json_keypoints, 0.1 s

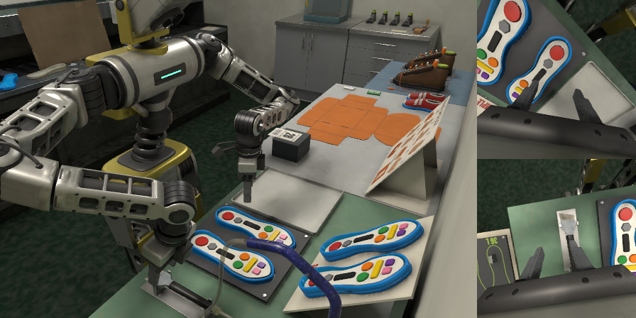R 326 -306 926, -29 -3 -96, -8 100 0, 50. L 316 51 913, 1 0 -100, -47 88 -1, 68. Base. Camera 756 -665 1512, -47 72 -51, 84 55 -1
{"right": {"points": [361.4, -302.6, 1040.5, 328.9, -340.7, 926.0, 323.3, -270.9, 925.8]}, "left": {"points": [315.6, 51.7, 1033.3, 295.5, 89.8, 913.1, 336.9, 12.5, 913.6]}, "base": [0.0, 0.0, 0.000]}

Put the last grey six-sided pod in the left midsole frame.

{"right": {"points": [361.2, -302.2, 1041.1, 328.7, -340.4, 926.6, 323.1, -270.5, 926.3]}, "left": {"points": [326.5, 102.4, 1052.3, 307.7, 142.2, 932.0, 346.5, 61.5, 932.7]}, "base": [-0.1, 0.0, 0.000]}
